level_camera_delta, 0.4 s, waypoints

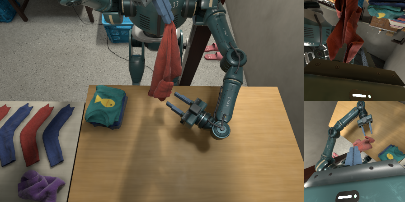R 48 326 402, 46 87 -14, -67 24 -70, 2. L 97 639 314, -78 5 63, -63 0 -78, 45. Base. Camera 859, 1 90 43, 100 -2 0

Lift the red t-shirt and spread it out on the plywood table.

R500500500500500500498 L478502521500500500500 B500500500
